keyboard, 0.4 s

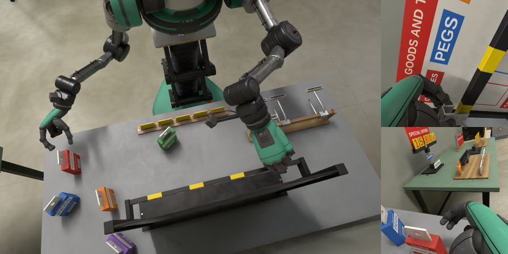R -510 749 252, 23 64 -73, -95 0 -30, 54, tips 15 12 125, 24 81 125, 6 81 125, -10 40 66, -22 39 60. L 215 565 139, 59 81 -8, -11 17 98, 14, tips 16 -28 124, 24 -58 125, 6 -57 124, -10 -43 56, -22 -42 51. Base. Camera 1605, -3 92 39, 100 3 0

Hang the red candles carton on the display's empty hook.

R> d5 f43 s31 i1 x14 thumb 0 4 0 index 0 -5 0 middle 0 -5 0 L> d2 f22 s11 j1 x14 thumb -1 1 0 index 0 -1 0
